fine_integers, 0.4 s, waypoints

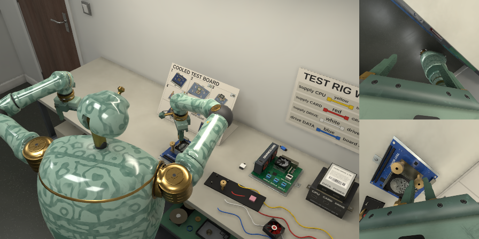R 547 -121 931, 0 0 -100, 88 47 0, 22. L 396 340 1064, 0 0 -100, 0 -100 0, 110. Base. Camera -531 -437 1981, 73 22 -64, 27 -96 -2
54741,-12077,93147,-16137,-26941,-68,2238,39556,33995,106367,31413,-49,-45,11000,0,0,0

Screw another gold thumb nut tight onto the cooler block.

54815,-12240,93355,-16133,-26949,-63,3737,39625,33969,106363,31425,-4,-7,11000,10,1,3
